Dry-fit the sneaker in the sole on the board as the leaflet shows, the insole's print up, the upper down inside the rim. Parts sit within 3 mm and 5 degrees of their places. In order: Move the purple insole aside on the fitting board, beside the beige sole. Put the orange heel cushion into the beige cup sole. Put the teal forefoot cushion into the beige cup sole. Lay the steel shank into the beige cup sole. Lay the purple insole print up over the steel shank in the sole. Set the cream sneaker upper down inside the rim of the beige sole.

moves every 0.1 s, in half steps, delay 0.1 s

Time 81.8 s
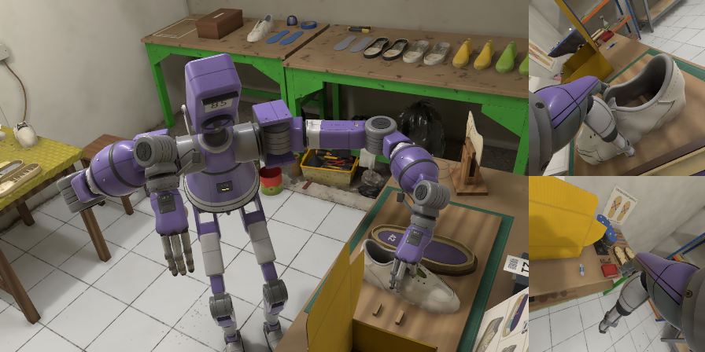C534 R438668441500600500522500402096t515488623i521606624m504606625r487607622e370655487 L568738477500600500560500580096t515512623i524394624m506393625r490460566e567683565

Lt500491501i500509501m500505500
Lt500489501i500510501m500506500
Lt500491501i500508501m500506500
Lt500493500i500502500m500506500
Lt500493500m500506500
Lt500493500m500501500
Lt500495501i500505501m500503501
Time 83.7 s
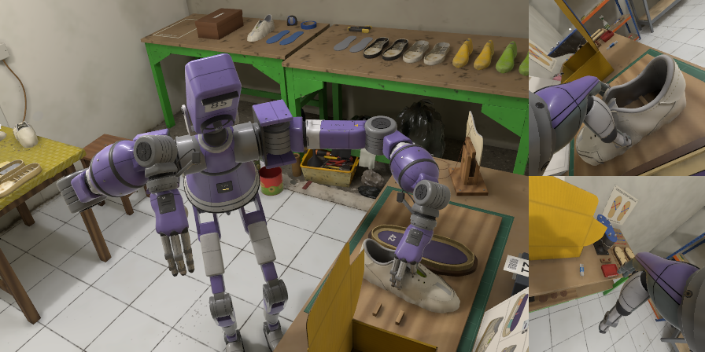C534 R438668441500600500522500402096t515488623i521606624m504606625r487607622e370655487 L568735477500600500560500580080t515498624i524405625m506402625r490458557e567683566

L517452530500498500500
L532454557500494500500
L544466581500494500500
L554484596502492501500
L557494601502492501500
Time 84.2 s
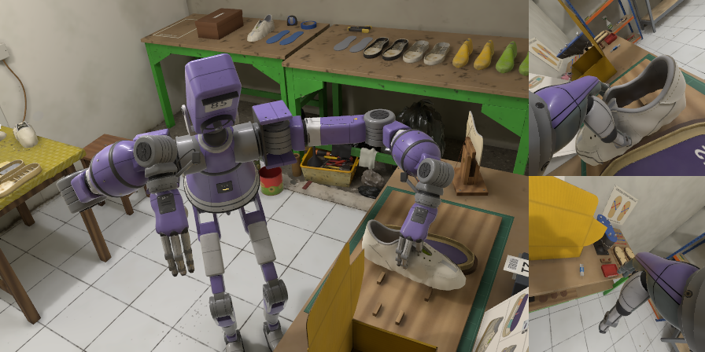C534 R438668441500600500522500402096t515488623i521606624m504606625r487607622e370655487 L575726491500600500557500582080t515498624i524405625m506402625r490458556e568681580

L548500588502492501500
L538504571
L522516541502498501500
L511522520
L503516503
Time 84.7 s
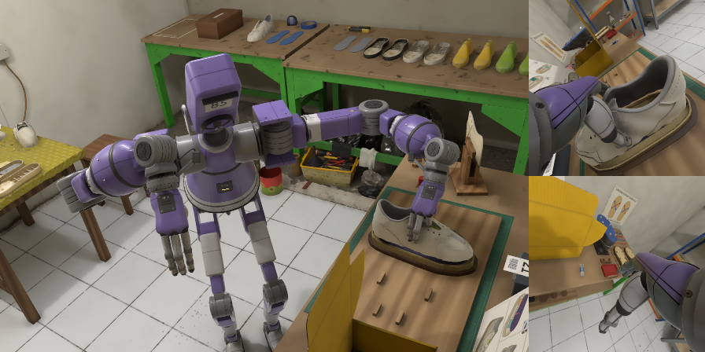C534 R438668441500600500522500402096t515488623i521606624m504606625r487607622e370655487 L585728509500600501553499585080t515498624i524405625m506402625r490458556e567682592

L502508501
hold
hold
hold
L501502498
L501504498501500502500
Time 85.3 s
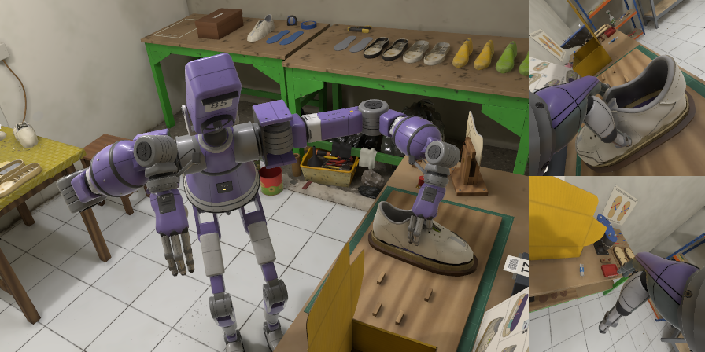C534 R438668441500600500522500402096t515488623i521606624m504606625r487607622e370655488 L585730509500600501553499585080t515498624i524405625m506402625r490458556e567682592

L501512498
L500516500
L500516500
L500510500
hold
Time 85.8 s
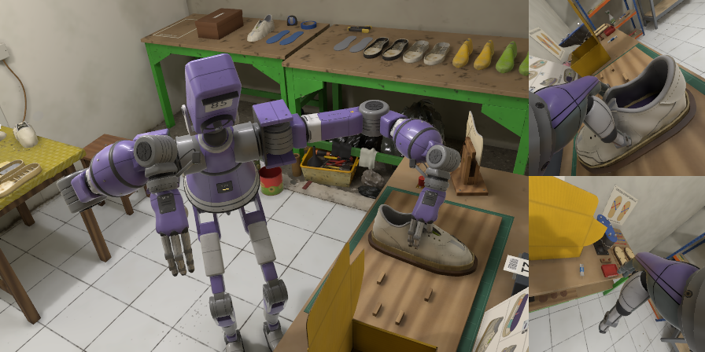C534 R438668441500600500522500402096t515488623i521606624m504606625r487607622e370655488 L585733509499600502553499585080t515499624i524405625m506402625r490457556e567682591

hold
Lt500487500i500507500m500506500r500499500
L500498500t500496500i500502500m500502500r500499500
Lt500501500i500499500m500499500r500501500
L500494500t500501500i500498500r500501500
L500478500t500501500i500498500m500498500
L499458502t500502500i500498500m500497500
L495436503t500507500i500495500m500494500r500501502
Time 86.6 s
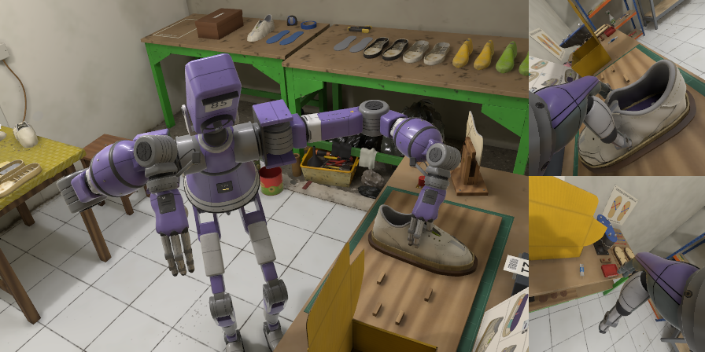C534 R438668441500600500522500402096t515488623i521606624m504606625r487607622e370655487 L585727509499600502553499585087t515502624i524401625m506399625r490458556e567681591

L485422508t500511499i500492499m500494500r500501505
L461416520r500501505
Re500498500 L436420534498500499500r500501506e490506543
L417442545r500501505
L409468549498500499500
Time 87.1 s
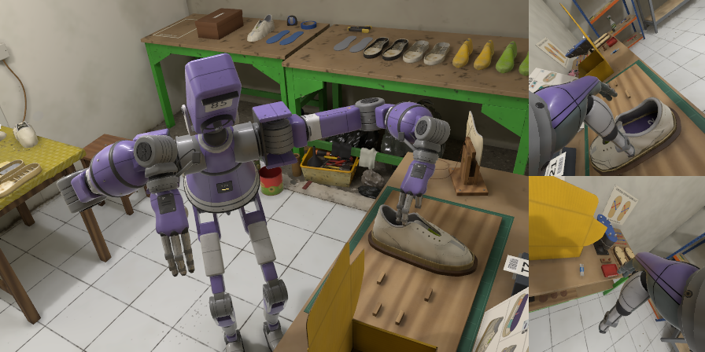C534 R438668441500600500522500402096t515488623i521606624m504606625r487607622e370655488 L570709517500600500553500585096t515512623i524394624m506394625r490460564e565682600

L424488541r500500502
L444496528
L471502513
L490502506
hold
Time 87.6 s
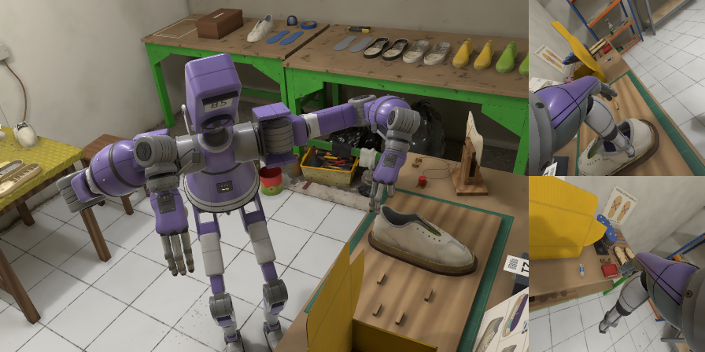C534 R438668441500600500522500402096t515488623i521606624m504606625r487607622e370655488 L561708522500600500553500585096t515512623i524394624m506394625r490460566e562683608

hold
hold
hold
hold
hold
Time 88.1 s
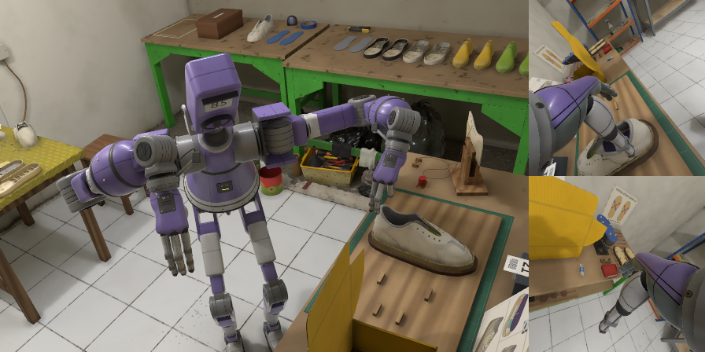C534 R438668441500600500522500402096t515488623i521606624m504606625r487607622e370655488 L561708522500600500553500585096t515512623i524394624m506394625r490460566e562683608

hold
hold
hold
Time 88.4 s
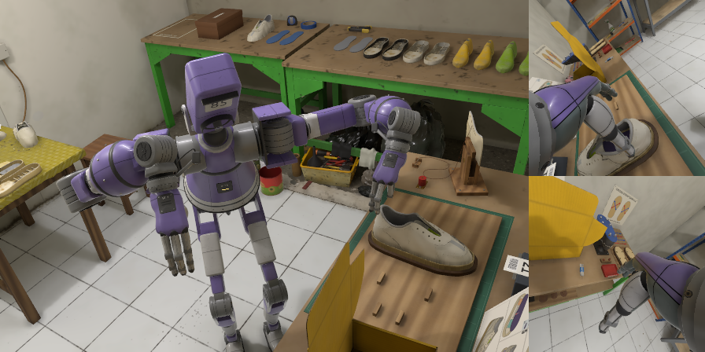C534 R438668441500600500522500402096t515488623i521606624m504606625r487607622e370655488 L561708522500600500553500585096t515512623i524394624m506394625r490460566e562683608

hold
hold
hold
hold
hold
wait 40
done
